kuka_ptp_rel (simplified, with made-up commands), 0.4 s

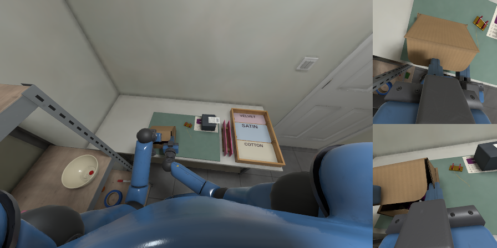R joints -49 3 80 -68 -56 83, 526 38 125, 92 -11 -37, -12 -99 1, 2. L joints -12 0 116 -2 -90 4, 509 135 183, 43 -5 -90, -13 -99 0, 0. Torso joints 740. Base. Head -7 55. Camera 102 -9 896, 57 -7 -82, -12 -99 0

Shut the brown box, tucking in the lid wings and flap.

R: PTP_REL {A1 -0.17, A2 -0.07, A3 0.01, A4 -0.06, A5 -0.13, A6 0.15}
R: GRIP(15.2)
L: PTP_REL {A1 0.04, A2 0.03, A3 -0.09, A4 0.02, A5 0.05, A6 -0.03}
L: GRIP(3.0)
